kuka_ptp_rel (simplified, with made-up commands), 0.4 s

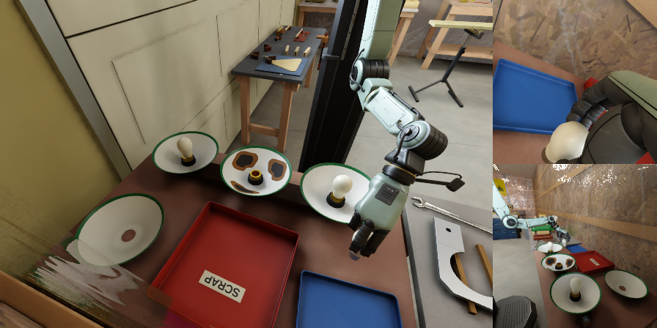R joints -15 13 83 -29 -65 46, 668 78 941, 8 -4 -100, 90 -44 9, 48, tips 19 21 149, 31 88 150, 8 88 149, -14 52 68. Torso joints 838. Base. Camera 1023 -114 1460, -69 -23 -69, -32 95 -1

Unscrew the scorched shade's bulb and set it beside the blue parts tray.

PTP_REL {A1 -1.18, A2 3.87, A3 -10.09, A4 -0.14, A5 0.70, A6 6.82}
GRIP(33.3)
